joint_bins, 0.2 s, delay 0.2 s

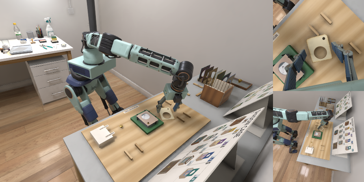R joints 36 77 66 56 -50 87 61, 620 -69 852, -20 23 -95, 76 65 -1, 86. Torso joints 335. Base. Camera 781 -732 1379, -40 74 -54, 86 50 5

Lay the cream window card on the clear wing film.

128 131 126 127 129 125 127 158 128 128 128 128
